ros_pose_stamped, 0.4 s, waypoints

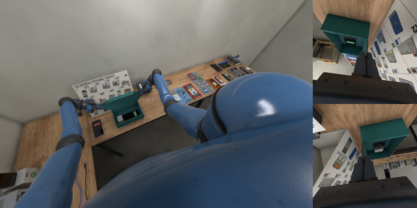R 641 -193 144, 5 70 -71, -100 8 0, 6. L 665 107 145, -5 -70 -71, 100 -7 0, 7. Base. Camera 91 -35 835, 48 -28 -83, -50 -87 0
right_pose: {position: {x: 0.6412, y: -0.1928, z: 0.1440}, orientation: {x: -0.628, y: 0.679, z: 0.259, w: 0.280}}
right_gripper: {position: 0.0065}
left_pose: {position: {x: 0.6647, y: 0.1069, z: 0.1452}, orientation: {x: 0.678, y: 0.629, z: -0.279, w: 0.259}}
left_gripper: {position: 0.0066}
base: {forward: 0.0000, left: 0.0000, turn_left: 0.000}

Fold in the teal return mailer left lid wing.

right_pose: {position: {x: 0.6336, y: -0.1913, z: 0.1446}, orientation: {x: -0.569, y: 0.728, z: 0.236, w: 0.300}}
right_gripper: {position: 0.0047}
left_pose: {position: {x: 0.6571, y: 0.1059, z: 0.1448}, orientation: {x: 0.622, y: 0.684, z: -0.256, w: 0.282}}
left_gripper: {position: 0.0045}
base: {forward: -0.0001, left: 0.0001, turn_left: 0.000}
